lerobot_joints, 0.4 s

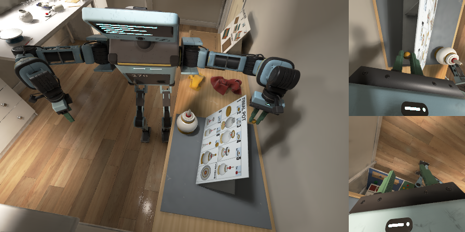R joints 143 75 -97 123 -79 98 -71, 411 -362 188, 0 0 -100, -87 -49 0, 66. L joints 139 72 -77 87 96 -108 -7, 503 494 297, 17 -8 -98, -41 -91 0, 19. Torso joints 327. Base. Camera 893 116 853, -59 5 -81, 1 100 5
{"right_j1.pos": 143.0, "right_j2.pos": 75.4, "right_j3.pos": -96.7, "right_j4.pos": 122.7, "right_j5.pos": -78.7, "right_j6.pos": 98.2, "right_j7.pos": -71.5, "right_grip.pos": 60, "left_j1.pos": 138.6, "left_j2.pos": 71.8, "left_j3.pos": -77.1, "left_j4.pos": 86.8, "left_j5.pos": 95.6, "left_j6.pos": -108.1, "left_j7.pos": -6.7, "left_grip.pos": 17, "t1.pos": 327.1, "forward.pos": 0.0, "left.pos": 0.0, "turn_left.pos": 0.0}

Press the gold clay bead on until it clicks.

{"right_j1.pos": 141.6, "right_j2.pos": 75.5, "right_j3.pos": -95.5, "right_j4.pos": 122.8, "right_j5.pos": -79.0, "right_j6.pos": 98.3, "right_j7.pos": -71.4, "right_grip.pos": 60, "left_j1.pos": 137.8, "left_j2.pos": 72.4, "left_j3.pos": -76.6, "left_j4.pos": 103.7, "left_j5.pos": 103.3, "left_j6.pos": -105.8, "left_j7.pos": -4.7, "left_grip.pos": 11, "t1.pos": 328.9, "forward.pos": 0.0, "left.pos": 0.0, "turn_left.pos": 0.0}
